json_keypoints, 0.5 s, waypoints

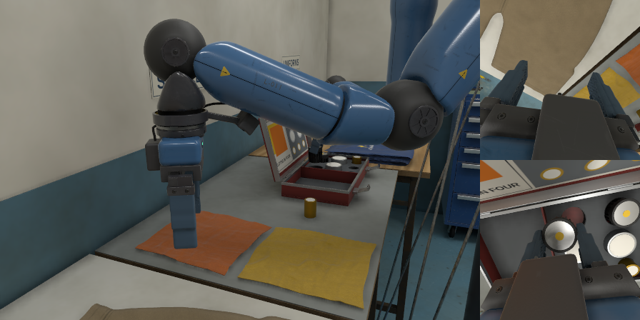R 211 -537 114, 23 -12 -96, -50 -87 -1, 49. L 599 261 233, 0 0 -100, 0 -100 0, 94. Base. Camera 550 738 457, -5 -96 -28, -100 6 -3
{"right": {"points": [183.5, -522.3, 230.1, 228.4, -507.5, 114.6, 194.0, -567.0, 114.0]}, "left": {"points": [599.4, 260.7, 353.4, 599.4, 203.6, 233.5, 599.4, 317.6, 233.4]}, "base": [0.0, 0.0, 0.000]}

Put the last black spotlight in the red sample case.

{"right": {"points": [164.9, -539.5, 210.8, 215.4, -532.4, 97.7, 184.2, -587.2, 97.9]}, "left": {"points": [599.9, 260.4, 353.3, 599.8, 203.4, 233.3, 599.8, 317.4, 233.3]}, "base": [-0.1, 0.0, 0.000]}
